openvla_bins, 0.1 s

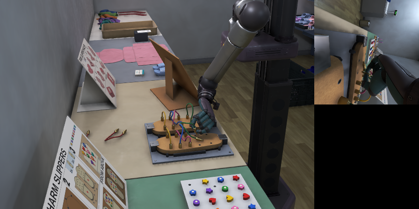R 142 105 1272, -67 72 -16, 54 33 -78, 1, tips 18 35 106, 18 56 108, 6 45 62, -10 43 55, -22 42 51. Base. Camera 689, -4 -91 -42

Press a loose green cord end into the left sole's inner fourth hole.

128 128 128 128 128 128 0 128 128 128 128 128 128 128 128 128 128 128 128 128 128 128 128 128 128
